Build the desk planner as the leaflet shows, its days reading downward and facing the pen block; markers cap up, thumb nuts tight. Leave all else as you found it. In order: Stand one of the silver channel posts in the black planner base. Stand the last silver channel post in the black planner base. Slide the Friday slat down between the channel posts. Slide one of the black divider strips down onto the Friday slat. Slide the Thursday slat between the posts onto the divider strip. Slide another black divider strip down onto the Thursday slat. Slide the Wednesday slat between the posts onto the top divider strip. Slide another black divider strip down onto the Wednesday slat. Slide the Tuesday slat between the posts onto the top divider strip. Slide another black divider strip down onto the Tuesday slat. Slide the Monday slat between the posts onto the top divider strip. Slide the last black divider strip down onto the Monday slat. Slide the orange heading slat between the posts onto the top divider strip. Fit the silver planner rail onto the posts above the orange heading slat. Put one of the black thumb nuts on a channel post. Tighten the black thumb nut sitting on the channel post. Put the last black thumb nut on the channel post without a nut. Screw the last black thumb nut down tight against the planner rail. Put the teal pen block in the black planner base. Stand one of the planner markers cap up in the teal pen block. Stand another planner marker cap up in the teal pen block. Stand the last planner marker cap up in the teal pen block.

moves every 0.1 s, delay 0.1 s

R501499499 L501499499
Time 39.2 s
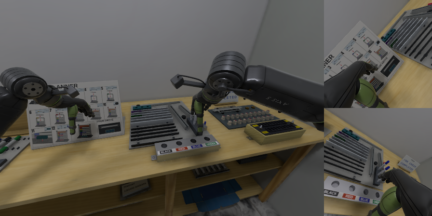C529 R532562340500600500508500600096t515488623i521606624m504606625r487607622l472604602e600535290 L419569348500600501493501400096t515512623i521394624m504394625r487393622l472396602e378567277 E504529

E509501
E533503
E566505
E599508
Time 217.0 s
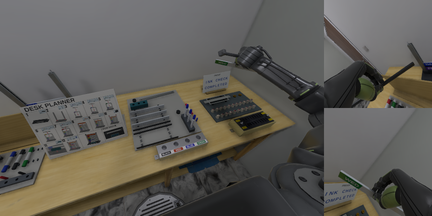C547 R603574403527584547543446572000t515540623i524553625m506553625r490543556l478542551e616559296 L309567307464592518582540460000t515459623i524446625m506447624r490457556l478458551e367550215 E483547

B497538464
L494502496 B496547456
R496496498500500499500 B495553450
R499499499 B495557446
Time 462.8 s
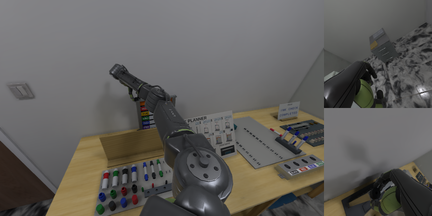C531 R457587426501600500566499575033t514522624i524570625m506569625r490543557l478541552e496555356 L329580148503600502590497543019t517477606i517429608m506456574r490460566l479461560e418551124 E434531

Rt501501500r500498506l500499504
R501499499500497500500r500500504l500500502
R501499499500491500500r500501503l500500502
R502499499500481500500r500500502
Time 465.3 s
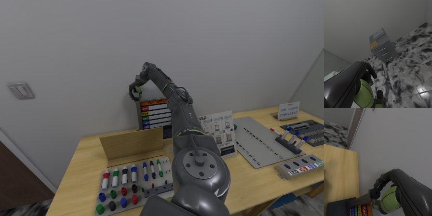C531 R457588426502600500407502537027t515526625i523567626m506567625r490540566l479539559e519558359 L329580148503600502590497543019t517477606i517429608m506456574r490460566l479461560e418551124 E434531

Rt501510498i499495499m500497499r500500499l500500499
Rt502520494i499491497m500494497r500500497l500500498
Rt502526491i498488496m500491496l501500497
R501499499500506500500t502520493i499489496m500492496r500500497
R501498499500514500500t502519494i498487496m500491497r500500497l501501497e514499500
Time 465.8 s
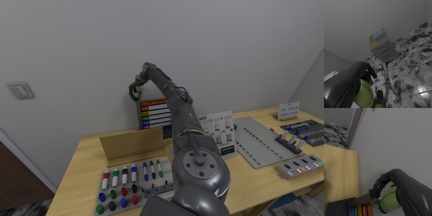C531 R457588426502600500407502537022t515529624i524566626m506565625r491540564l479539557e519558359 L329580148503600502590497543019t517477606i517429608m506456574r490460566l479461560e418551124 E434531

R501498499501526500500
R501498499501537500500t503520494r499500497l500500498
R500499499500543501500i498489497r499500497l500500498
R500498499500545501500t504522493i498488496l500500498
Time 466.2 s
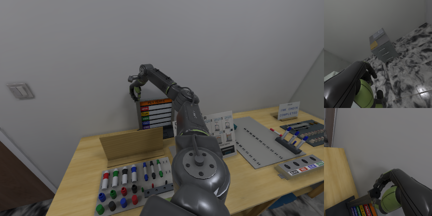C531 R458588426502600500427502568022t514528624i524565625m507565625r490540561l479540554e526559359 L329580148502600502590497543019t517477606i517429608m506456574r490460566l479461560e417551124 E434531

R500499499500545500500t504523492i498487496m499490496r500501497l500501498
R499499500500546500500t504525492i498486496m499489496
R500499500500547500500t504524492l500501499
R500499499500546500500m500490496r500501499l500501499e461496500
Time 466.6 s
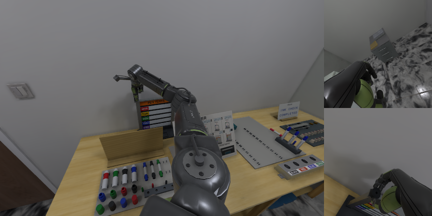C531 R457588426502600500486500599021t514528624i524565625m506564625r490541557l479540552e521559359 L329581148503600502590497543019t517477606i517429608m506456574r490460566l479461560e417551124 E434531

R501499499500545500500t504522493i497488496m500491496
R501499499500542500500t504520494i497489497m500492497r500501499
R501499499500533499500t504519495i498489497m499493498r500502499
R501499498500521499500t504518495i498489497
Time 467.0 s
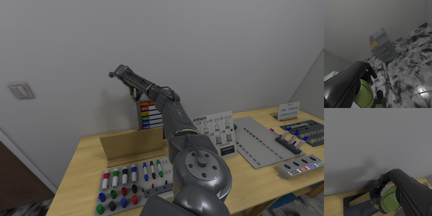C531 R457588426501600500550499587021t515528624i524565626m507564625r490542556l478541551e504557358 L329581148503600502590497543019t517477606i517429608m506456574r490460566l479461560e418551124 E434531

R502499498500511500500t503515496i499491497m500495498
Rt503510498i499492498m500496499l500501500
Rt502510498i499493498m500497499
hold
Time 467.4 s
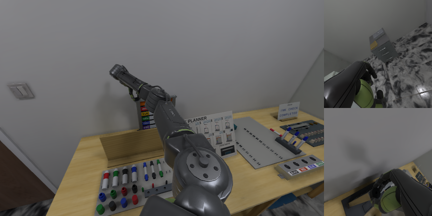C531 R458588426502600501567499575022t516528624i524566626m506564625r490543556l478542551e496556356 L330581148503600502590497543019t517477606i517429608m506456574r490460566l479461560e418551124 E434531

Rt502510497
Rt502508498i499495499m500498499
Rt501503500i500498500m500499500
Rt500499500i500501500m500501500
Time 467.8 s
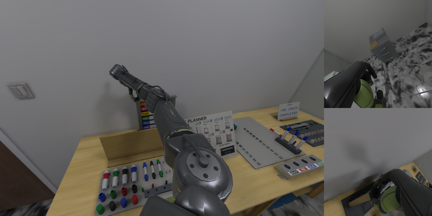C531 R458588426501600500566499575023t516527624i524566626m506565625r490543556l478542551e496556356 L329581148503600502590497543019t517477606i517429608m506456574r490460566l479461560e418551124 E434531

Rt500497500i500503500m500503500
Rt500495500i500505500m500505500
Rt500495500i500505500m500506500r500499502l500500502
Rt500497500m500504500r500498506l501498505
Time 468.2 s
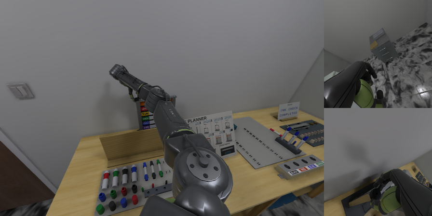C531 R457588426502600500566499575031t515523625i524570626m506569625r490543556l478542551e496556356 L329581148503600502590497543019t517477606i517429608m506456574r490460566l479461560e418551124 E434531

Rt500499500i499501500r500498504l501497506
R501499499t500501500r500498506l500499503
R501499499500494500500i500499499r500499505l500500502
R501499499500486500500l500500502
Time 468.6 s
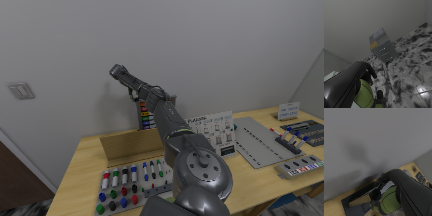C531 R457588426502600500566499575035t515522625i523572626m506572625r490540562l478540556e496556356 L329581148503600502590497543019t517477606i517429608m506456574r490460566l479461560e418551124 E434531

R502499500500474500500
R502499500499463500500r500500501
R502498499499457500500l501500501e544503505
R501498499500455501500
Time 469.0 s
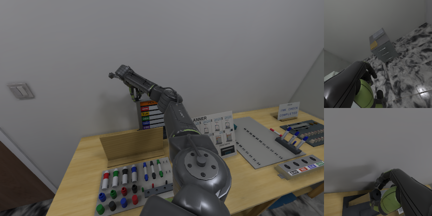C531 R457588426502600500527500596034t515522625i524571625m506572625r490540566l478540558e509558358 L330581148503600502590497543019t517477606i517429608m506456574r490460566l479461560e418551124 E434531

R501499499500455501500
R500499499499455501500l500499501
R500498499499454501500
R501498500500454501500
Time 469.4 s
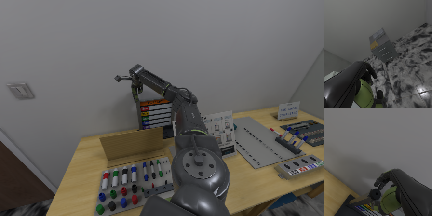C531 R457588426502600500460501592034t515522625i524571625m506572625r490540566l479539559e524559359 L329581148502600502590497543019t517477606i517429608m506456574r490460566l479461560e417551124 E434531

R502498500500456501500
R501498500500458501500
R500499499500468500500
R500499499501479500500
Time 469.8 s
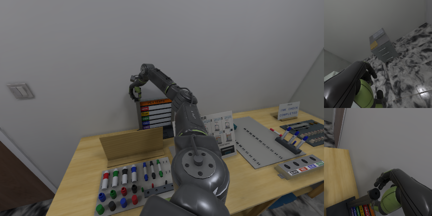C531 R457588426501600500413501550034t515522625i524571625m506572625r490540566l479539560e524559359 L329581148502600502590497543019t517477606i517429608m506456574r490460566l479461560e417551124 E434531

R501499499501489500500
hold
hold
hold
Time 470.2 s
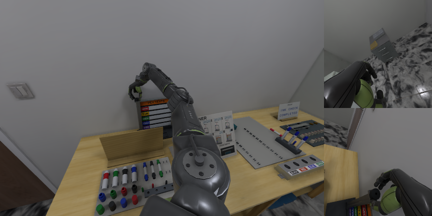C531 R457588426501600500407501537034t515522625i524571625m506572625r490540566l479539560e520559359 L329581148503600502590497543019t517477606i517429608m506456574r490460566l479461560e418551124 E434531

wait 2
Rt500506500i500496500m500495500
hold
Rt500506499i500496500m500495500
Ri500496500m500496500
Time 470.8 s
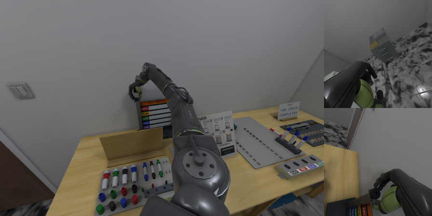C531 R457588426502600500407501537027t515526625i524568625m506568625r490540566l479539560e520559359 L329581148503600502590497543019t517477606i517429608m506456574r490460566l479461560e418551124 E434531

Rt500506499i499498500m500498500
Rt501518495i499493498m500493497r500500498l500501498
Rt503529490i498488496m500489495r500500497l501500497
Rt503530488i498486495m500487494l501500497
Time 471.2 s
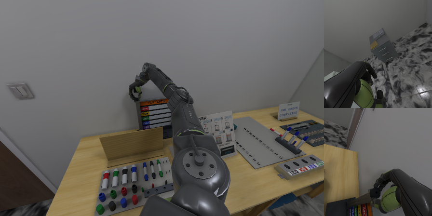C531 R457588426502600500407501537022t515529624i524567625m506565625r490540565l479539559e520559359 L329581148503600502590497543019t517477606i517429608m506456574r490460566l479461560e418551124 E434531

R501498499500503500500t503530488i498485495m499486494r500500497l501501497
R501498499500509500500i498484495r500500497l501500497
R501498499500520500500l500500498e515499500
R501498498500532500500t505527490i497485496m500487495r500500497l500500498
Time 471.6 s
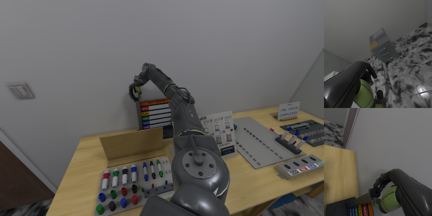C531 R457588426502600500412502547020t514530624i525567625m505565625r491540561l479540555e521559359 L329581148503600502590497543019t517477606i517429608m506456574r490460566l479461560e418551124 E434531

R501498498500540500500t505525491i497486496m501488495l500500498
R500498499500544501500t505524491i497487496m501489495r499501497l500501498
R499498499500545501500t504522492i498488496m500491496l500501498
R499499499500546500500t504520494i498489497
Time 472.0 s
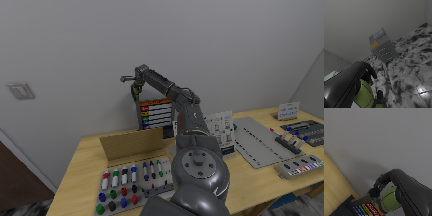C531 R457588426501600500453501588021t514530624i524567625m506565625r490541558l479540552e526559359 L329581148502600502590497543019t517477606i517429608m506456574r490460566l479461560e417551124 E434531

R499499499500546500500m500492497r500501499l500501499
R500498499500546500500t504519494e464496501
R501499500500546500500r500501499
R501499500500545500500
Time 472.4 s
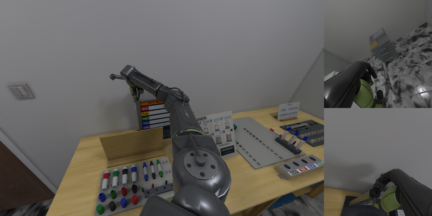C531 R457588426501600500520500598021t515530624i524567625m506565625r490542557l478541551e516559359 L329581148503600502590497543019t517477606i517429608m506456574r490460566l479461560e418551124 E434531

R501499499500538499500
R501499498500527499500
R502499499500516500500
R502499499500507500500t503517495i498490498m500493498r500501499
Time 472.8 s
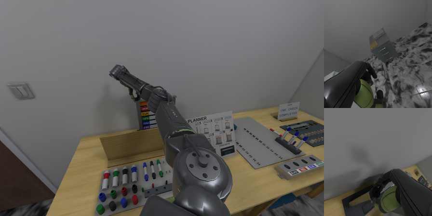C531 R457588426502600501564499577021t515530624i524567625m506565625r490542556l478541551e498557357 L330581148503600502590497543019t517477606i517429608m506456574r490460566l479461560e418551124 E434531

Rt503514496i498492498m500495498
hold
Rt503513497
hold
